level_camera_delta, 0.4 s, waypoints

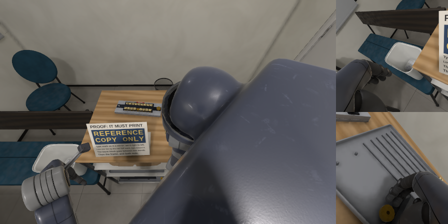R 170 751 485, 0 100 0, -37 0 93, 36, tips 15 21 124, 24 72 125, 6 72 125, -10 40 66, -21 39 59. L -353 542 108, 0 100 0, 88 0 -47, 96, tips 15 12 123, 21 -106 124, 4 -106 125, -13 -107 122, -28 -104 102. Base. Head -62 54. Camera 772, 0 81 59, 100 0 0

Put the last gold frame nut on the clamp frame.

R500501500500500500482t500512500i500489500m500488500r500500500l500500500 L500500500500500500500 B500500500 E501500
